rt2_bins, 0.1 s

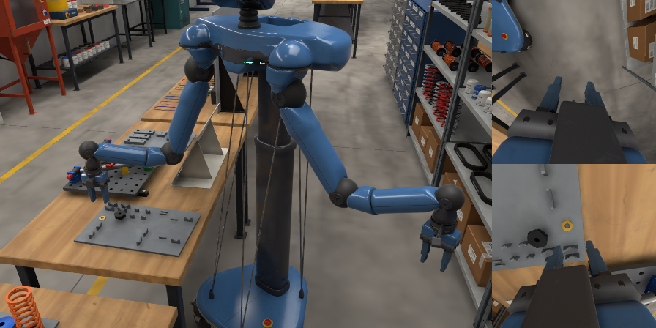R 475 -435 89, 0 0 -100, 54 -84 0, 47. L 37 746 172, 0 1 -100, 0 100 1, 47. Base. Camera 1098 996 1028, -63 -61 -48, -68 73 -2

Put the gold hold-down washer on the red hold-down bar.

0 132 133 122 128 128 128 129 128 128 128 128 128 128 127 128 128 128
